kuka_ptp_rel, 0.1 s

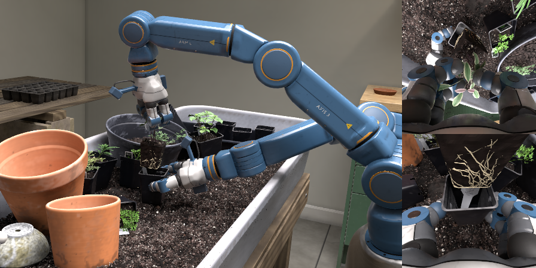R joints -58 92 30 44 59 -29 2, 356 573 55, 54 75 -38, 80 -59 -4, 50, tips 0 -37 115, 15 36 117, -16 36 117. L joints 35 32 -29 41 16 101 133, 372 597 202, 9 -22 -97, 99 16 6, 9, tips 0 16 107, 17 -16 110, -15 -15 109. Torso joints 22. Camera -673 929 455, 89 -39 -25, -39 -92 6

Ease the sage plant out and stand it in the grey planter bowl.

R: PTP_REL {A1 -0.02, A2 0.06, A3 0.01, A4 -0.11, A5 0.09, A6 0.03, A7 -0.11}
R: GRIP(50.2)
R: SET_thumb({thumb_x 0.0, thumb_y -3.1, thumb_z 0.1})
R: SET_index({index_x 0.0, index_y 3.0, index_z 0.0})
R: SET_middle({middle_x 0.0, middle_y 3.0, middle_z 0.0})
L: PTP_REL {A1 0.00, A2 -0.11, A3 -0.01, A4 -0.37, A5 -0.01, A6 0.47, A7 0.09}
L: GRIP(5.1)
